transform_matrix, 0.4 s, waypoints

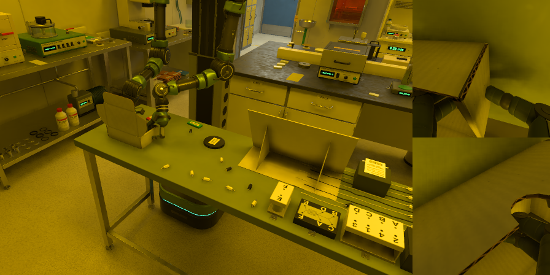R 497 -105 858, 36 41 -84, 18 85 49, 24, tips 0 -17 124, 12 24 131, -12 24 130. L 489 10 872, 40 -27 -88, 16 96 -23, 6, tips 0 12 129, 12 -11 131, -12 -10 130. Base. Camera 1392 811 1608, -75 -41 -52, -50 87 4
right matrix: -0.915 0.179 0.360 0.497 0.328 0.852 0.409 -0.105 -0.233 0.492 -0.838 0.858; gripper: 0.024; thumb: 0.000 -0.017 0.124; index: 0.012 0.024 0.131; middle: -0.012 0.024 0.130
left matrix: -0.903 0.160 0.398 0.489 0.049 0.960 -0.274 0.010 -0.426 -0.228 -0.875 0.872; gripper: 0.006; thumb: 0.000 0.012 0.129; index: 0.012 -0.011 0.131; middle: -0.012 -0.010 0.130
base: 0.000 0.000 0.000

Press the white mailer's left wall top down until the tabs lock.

right matrix: -0.917 0.182 0.355 0.492 0.330 0.846 0.419 -0.103 -0.224 0.501 -0.836 0.847; gripper: 0.042; thumb: 0.000 -0.036 0.134; index: 0.012 0.023 0.130
left matrix: -0.905 0.159 0.395 0.491 0.046 0.959 -0.281 0.009 -0.423 -0.236 -0.875 0.880; gripper: 0.000; thumb: 0.000 0.007 0.126; index: 0.012 -0.006 0.128; middle: -0.012 -0.005 0.127
